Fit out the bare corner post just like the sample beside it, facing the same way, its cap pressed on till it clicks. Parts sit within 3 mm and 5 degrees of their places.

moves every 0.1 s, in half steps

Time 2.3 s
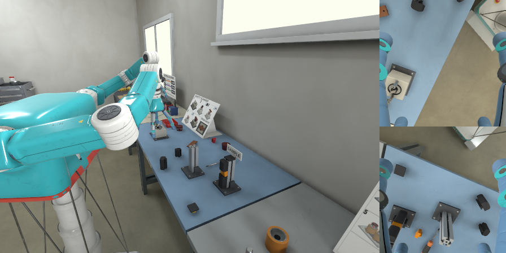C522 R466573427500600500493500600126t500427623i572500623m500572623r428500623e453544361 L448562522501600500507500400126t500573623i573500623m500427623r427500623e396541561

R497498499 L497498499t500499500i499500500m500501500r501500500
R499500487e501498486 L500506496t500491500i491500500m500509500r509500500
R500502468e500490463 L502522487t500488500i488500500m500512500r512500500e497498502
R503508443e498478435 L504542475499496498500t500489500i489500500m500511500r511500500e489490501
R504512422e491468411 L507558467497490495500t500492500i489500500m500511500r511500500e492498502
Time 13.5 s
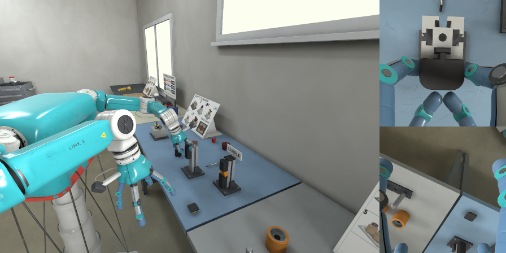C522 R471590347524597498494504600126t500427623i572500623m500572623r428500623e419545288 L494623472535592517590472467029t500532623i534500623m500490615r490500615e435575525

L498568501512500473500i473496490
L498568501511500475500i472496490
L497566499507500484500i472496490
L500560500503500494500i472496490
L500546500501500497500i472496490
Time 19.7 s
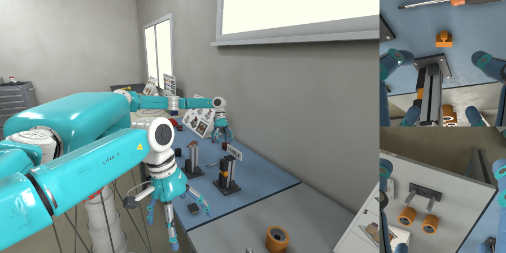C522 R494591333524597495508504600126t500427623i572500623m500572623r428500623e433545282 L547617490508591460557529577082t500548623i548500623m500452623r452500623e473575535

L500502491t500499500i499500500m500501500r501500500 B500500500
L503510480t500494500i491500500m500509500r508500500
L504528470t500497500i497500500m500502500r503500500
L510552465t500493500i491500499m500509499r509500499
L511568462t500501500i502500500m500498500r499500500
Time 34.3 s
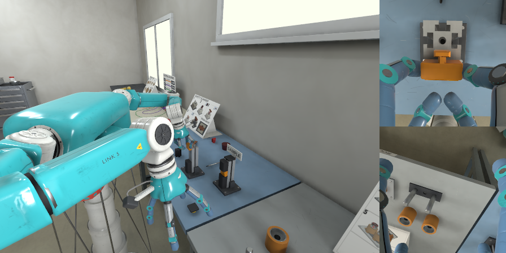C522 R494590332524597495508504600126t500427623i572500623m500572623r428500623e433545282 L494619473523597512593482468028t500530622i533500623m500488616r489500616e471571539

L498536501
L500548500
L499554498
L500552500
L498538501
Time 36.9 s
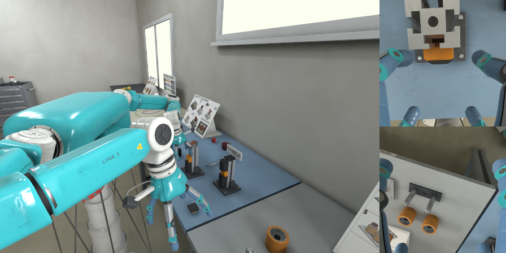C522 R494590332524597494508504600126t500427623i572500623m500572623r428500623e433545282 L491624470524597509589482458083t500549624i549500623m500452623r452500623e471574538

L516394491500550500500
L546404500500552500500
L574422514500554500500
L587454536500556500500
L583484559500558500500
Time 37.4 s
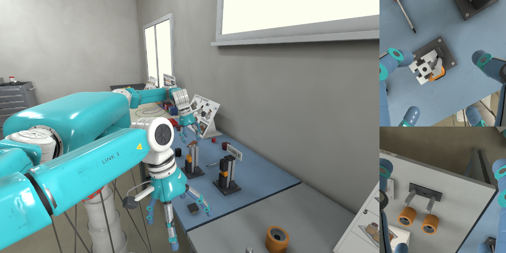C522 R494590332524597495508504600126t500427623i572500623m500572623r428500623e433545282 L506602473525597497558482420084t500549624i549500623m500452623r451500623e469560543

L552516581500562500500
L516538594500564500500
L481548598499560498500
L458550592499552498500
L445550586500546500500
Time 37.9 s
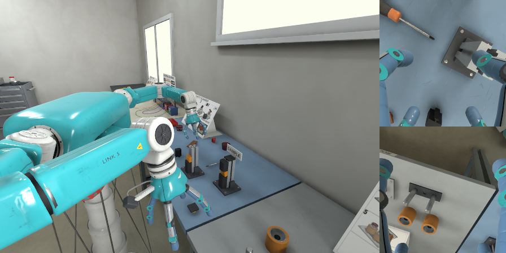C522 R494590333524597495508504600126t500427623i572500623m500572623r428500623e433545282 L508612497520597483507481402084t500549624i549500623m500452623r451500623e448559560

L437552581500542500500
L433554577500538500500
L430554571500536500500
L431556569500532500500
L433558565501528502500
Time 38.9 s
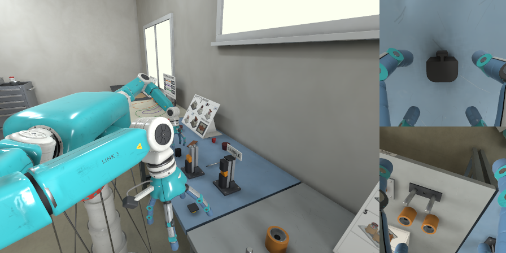C522 R494590333524597495508504600126t500427623i572500623m500572623r428500623e433545282 L479644528511596476463481409084t500549624i549500623m500452623r451500623e422548568

hold
hold
hold
L498508505
L499520510499500498500
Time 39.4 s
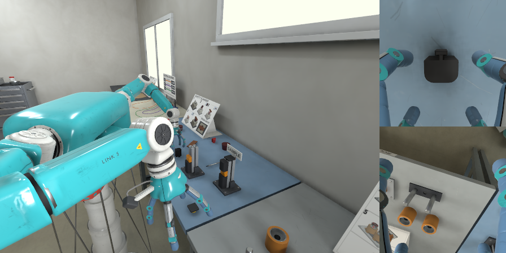C522 R494590332524597495508504600126t500427623i572500623m500572623r428500623e433545282 L479646528511597476463481409084t500549624i549500623m500452623r451500623e422550568

L499524510
L497522506
L497520504
L499518503
L500512500
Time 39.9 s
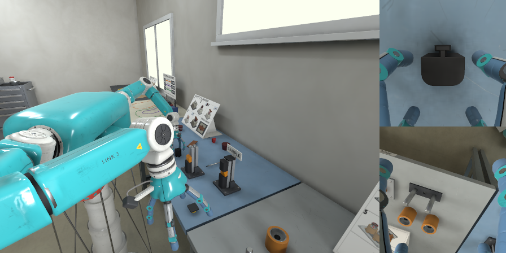C522 R494590333524597495508504600126t500427623i572500623m500572623r428500623e433545282 L479653530511596476463481409084t500549624i549500623m500452623r451500623e423554568

L500504500e508500498
L498500501
hold
hold
Lt500496500i496500500m500504500r504500500
Lt500488500i488500500m500512500r512500500
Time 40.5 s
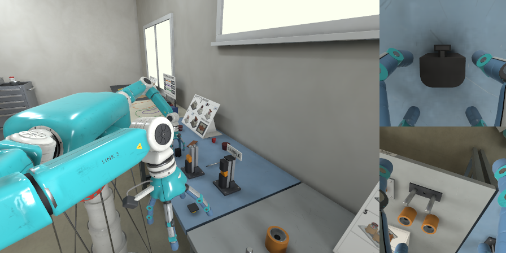C522 R494590333524597494508504600126t500427623i572500623m500572623r428500623e433545282 L479653530511596476463481409083t500548624i549500623m500452623r452500623e424554568

Li488500500m500512500r512500500
Lt500488500i488500500m500512500r512500500
Lt500487500i488500500m500512500r512500500
Lt500496500i494500500m500506500r506500500
Lt500494497i490500497m500508497r508500497
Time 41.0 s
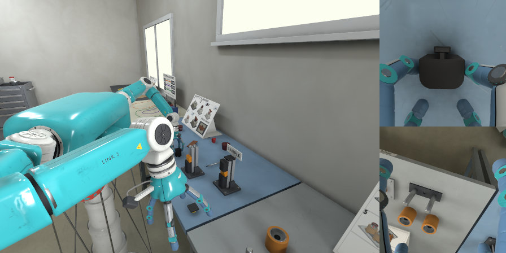C522 R494590332524597495508504600126t500427623i572500623m500572623r428500623e433545282 L479653530511596476463481409051t500534624i536500624m500469623r469500623e424554568

Lt500488495i480500493m500515494r515500494
L500496500t500482493i474500490m500520491r520500491
L500488500i476500491m500515494r515500494
L500480500m500507497r507500497
L499470498m500501501r501500501
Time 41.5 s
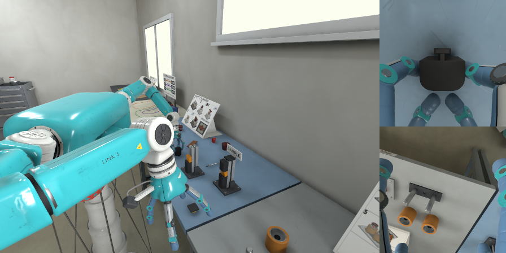C522 R494590333524597494508504600126t500427623i572500623m500572623r428500623e433545282 L479652530511596476463481409032t500533623i534500623m500487615r487500615e423553568

L497464499
L498464501
L500468500
L499480498
hold
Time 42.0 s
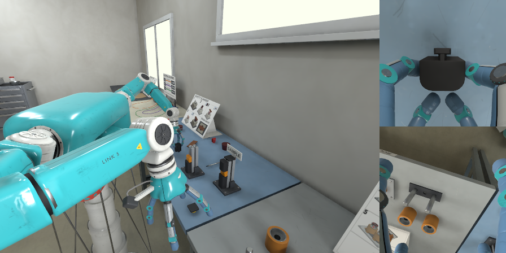C522 R494590333524597494508504600126t500427623i572500623m500572623r428500623e433545282 L479644529511596476463482409033t500533623i534500623m500487617r487500617e422547567

hold
hold
hold
L502478499498498501500
L506456494500492500500
L518438483499476498500
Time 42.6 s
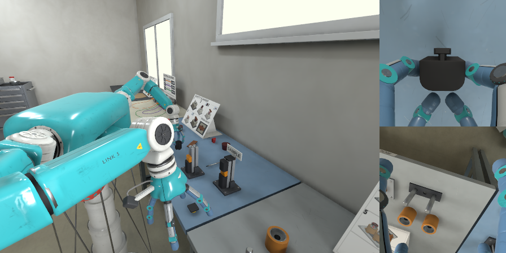C522 R494590333524597494508504600126t500427623i572500623m500572623r428500623e433545282 L480638529513596476468481407033t500533623i534500623m500487617r487500617e421545567

L532428471499460498500
L545424457500444500500
L554426445500434500500
L554436438499428498500
L550444433499426498500
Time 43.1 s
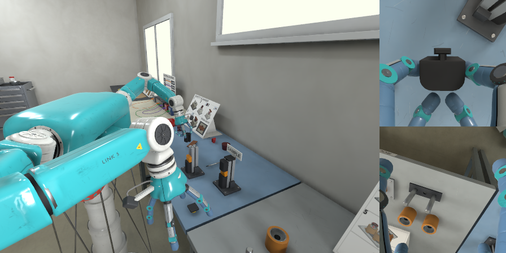C522 R494590333524597494508504600126t500427623i572500623m500572623r428500623e433545282 L494620515524596487524481405032t500533623i534500623m500487617r487500617e425545566

L541450429499426498500
L532454427499424498500
L522458421499424498500
L511462414499426498500e610542443
L495468404500430500500
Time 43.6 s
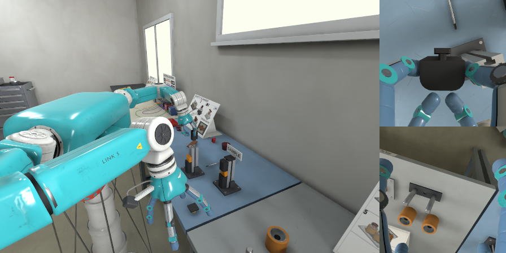C522 R494590333524597494508504600126t500427623i572500623m500572623r428500623e433545282 L501609493528596505580480443032t500533623i534500623m500487617r487500617e451560558

L478474400502438499500
L468486410502458499500e588506419
L466496427499478498500e559482437
L473508451e535480460
L483514473e518494479
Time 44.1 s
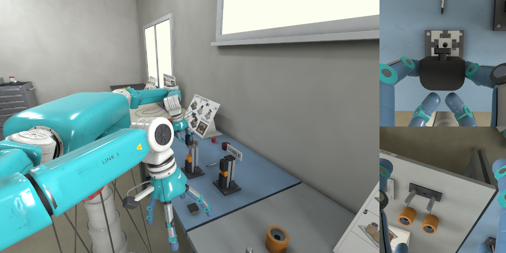C522 R494590332524597494508504600126t500427623i572500623m500572623r428500623e433545282 L494608474526596513592479466032t500533623i534500623m500487617r487500617e472561540

L490512487
L495506496
hold
hold
hold
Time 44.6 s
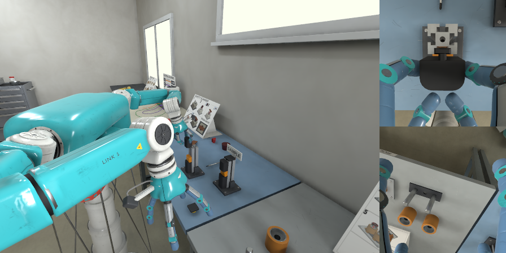C522 R494590333524597494508504600126t500427623i572500623m500572623r428500623e433545282 L493610472526596513592479466032t500533623i534500623m500487617r487500617e473562538

L498500501
L499502503501500502500
L499502503
L498504501
L499504498
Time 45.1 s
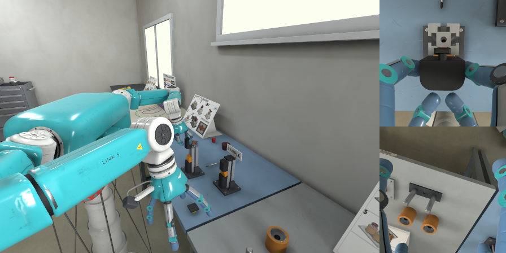C522 R494590333524597494508504600126t500427623i572500623m500572623r428500623e433545282 L493612473525596513592480466032t500533623i534500623m500487617r487500617e473562538

L499506498
L498506501
L499506503
hold
hold
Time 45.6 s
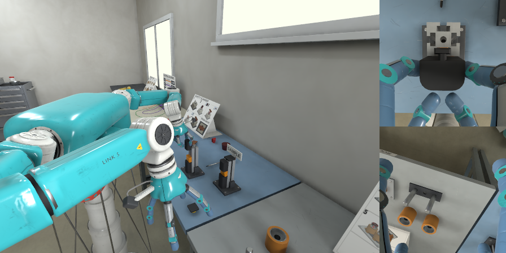C522 R494590333524597495508504600126t500427623i572500623m500572623r428500623e433545282 L493614473525596513592480466032t500533623i534500623m500487617r487500617e473564538

hold
L498506501
L498518501
L497532499
L500542500
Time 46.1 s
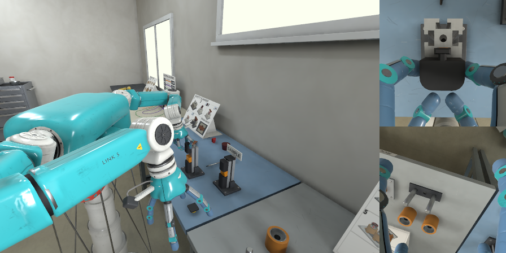C522 R494590333524597495508504600126t500427623i572500623m500572623r428500623e433545282 L493620473525596513592480466032t500533623i534500623m500487617r487500617e472567538

L500536500
L498522501
L498510501
L498504501t500488496i482500494
Lt500496499i494500499
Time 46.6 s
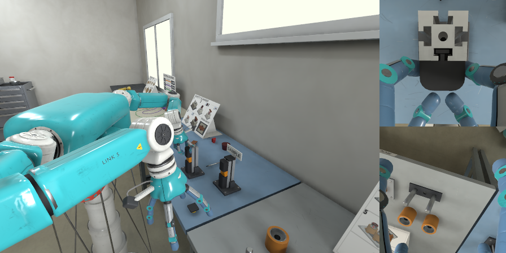C522 R494590333524597495508504600126t500427623i572500623m500572623r428500623e433545282 L493625473525596513592480466033t500533623i534500623m500487617r487500617e472571538

Lt500501500i501500500m500499500r499500500
Lt500502500i502500500m500498500r498500500
L500498500t500503500i503500500m500496501r496500501
Lt500504500i504500500m500495501r495500501
Lt500513500i512500500m500477505r477500505
Lt500516500i518500500m500471505r471500505
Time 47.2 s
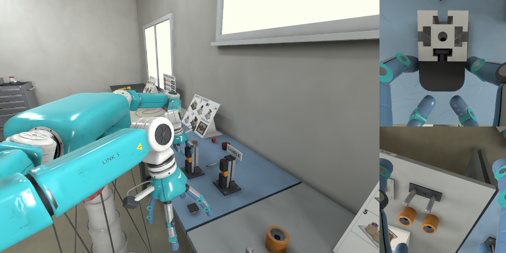C522 R494590333524597495508504600126t500427623i572500623m500572623r428500623e433545282 L493626473525596513592480466055t500543623i543500623m500474620r474500620e472571538

Lt500510500i512500500m500474504r474500504
Lt500503500i503500500m500483502r484500502
Lt500499500r492500500
Lr496500500
Lm500498500r497500500
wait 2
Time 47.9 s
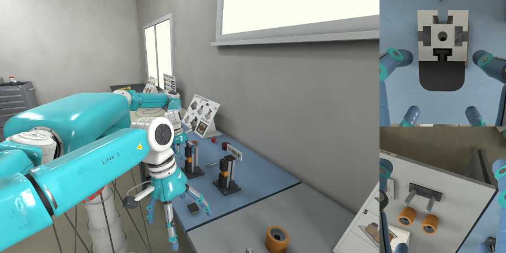C522 R494590333524597495508504600126t500427623i572500623m500572623r428500623e433545282 L493626473525596513592480466084t500549623i549500623m500452623r452500623e472571538

L492478493500498500500t500494500i495500500m500504500r505500500
L487460480498496501500
L489456451497490504500i495500500e533482452
L497464424497480506500t500495500i492500500m500508500r507500500e549472424
L507484402495470507500t500499500i499500500m500501500r501500500e553488402
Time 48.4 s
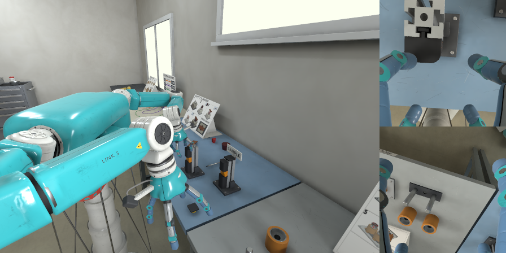C522 R494590333524597494508504600126t500427623i572500623m500572623r428500623e433545282 L491618463522597513595482474073t500543623i544500623m500456623r457500623e479566529

L516508390492464511500e544518391
L523526389491460512500t500502500i502500500e532532393
L525536392488458511500
L524544395487458510500
L526552399486458508500
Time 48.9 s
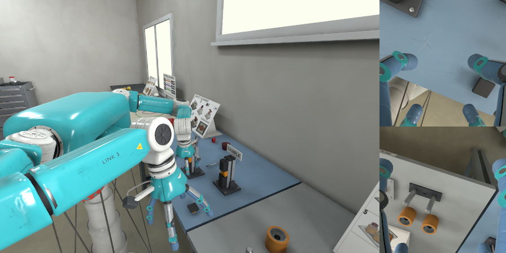C522 R494590333524597494508504600126t500427623i572500623m500572623r428500623e433545282 L498626433506599510599493513074t500544623i543500623m500456623r457500623e487574500

L526560403487460505500
L524566411487464505500
L520566425490472503500
L515562441493480499500
L508552461495490498500
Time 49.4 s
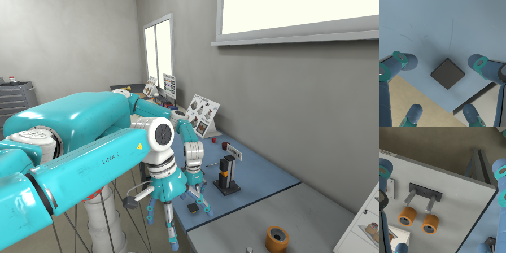C522 R494590332524597494508504600126t500427623i572500623m500572623r428500623e433545282 L504644410499600501590500543074t500544623i543500623m500456623r457500623e484585479

L504538479
L502518492
hold
hold
hold
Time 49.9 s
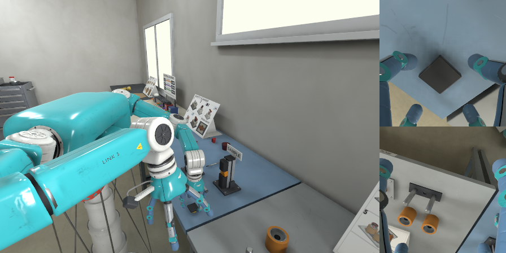C522 R494590333524597495508504600126t500427623i572500623m500572623r428500623e433545282 L505650407500600500590500544074t500544623i543500623m500456623r457500623e482588476

L497504502
L494514501499502503500
L493518499
L496516500501502502500
L497512499
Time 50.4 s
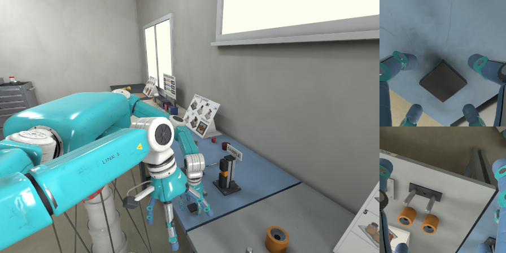C522 R494590332524597495508504600126t500427623i572500623m500572623r428500623e433545282 L504654407498600500591501542074t500544623i543500623m500456623r457500623e481590475

L498510501
L498508501
L498504501
hold
hold
Lt500496500i496500500m500504500r504500500
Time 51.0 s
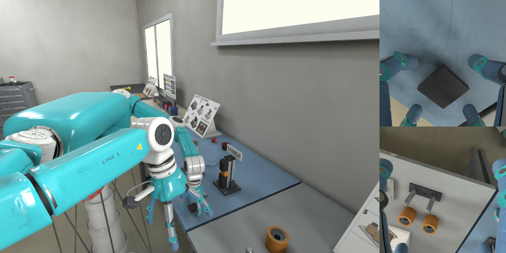C522 R494590332524597495508504600126t500427623i572500623m500572623r428500623e433545282 L504656407498600500591501542074t500544623i543500623m500456623r457500623e480591475

Lt500488500i488500500m500512500r512500500
Lt500488500i488500500r512500500
Lt500488500i488500500m500512500r512500500
Lt500488500i488500500m500513500r512500500
Lt500488500i488500500m500513500r512500500
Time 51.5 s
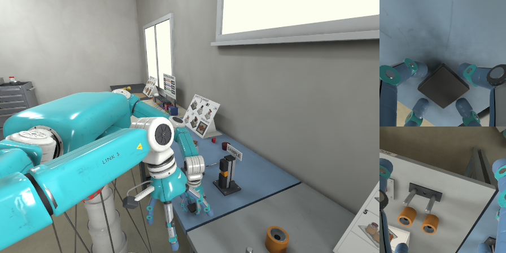C522 R494590333524597495508504600126t500427623i572500623m500572623r428500623e433545282 L504656407498600500591501542044t500528623i529500623m500471624r471500623e480591475

Lt500495500i495500500m500505500r505500500
Lt500494497i490500496m500510496r509500496
Lt500487493i480500490m500520489r519500490
Lt500480489i472500483m500528483r527500484
Li472500484
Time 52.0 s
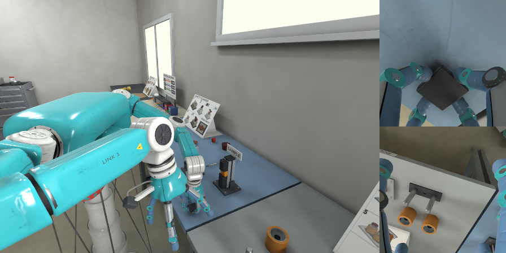C522 R494590333524597495508504600126t500427623i572500623m500572623r428500623e433545282 L504656407498600500591501542034t500524623i524500623m500476622r477500622e480591475

L497490499m500527485
L499484498r527500485
L499476498t500480490m500528485
L498470501i471500484m500528484r528500484
L501464502t500480489
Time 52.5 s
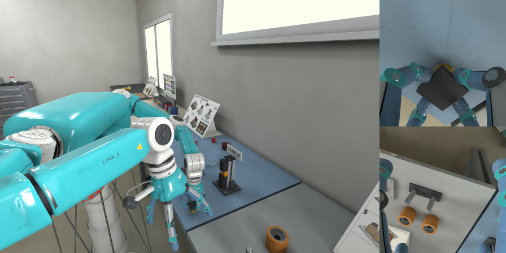C522 R494590332524597495508504600126t500427623i572500623m500572623r428500623e433545282 L503652407498600500591501542033t500524622i524500622m500476622r477500622e481589475

L500464500
L497476499
hold
hold
hold
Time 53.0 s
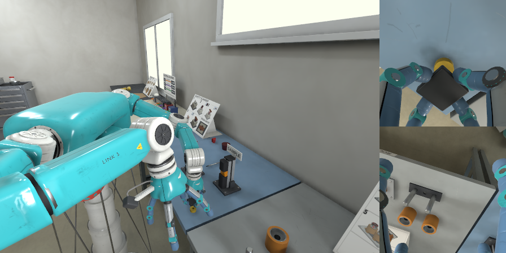C522 R494590333524597495508504600126t500427623i572500623m500572623r428500623e433545282 L503648407498600500591501542033t500523622i524500622m500476622r477500622e482587476

L499480507
L500460516
L502446536
L500440553
L501438571
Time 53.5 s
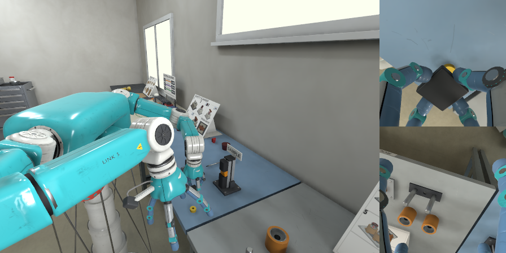C522 R494590333524597495508504600126t500427623i572500623m500572623r428500623e433545282 L504636416499600500591501542033t500523622i524500622m500476622r477500622e485582484

L503438583
L502442590500498500500
L501446591
L501450596
L501452596
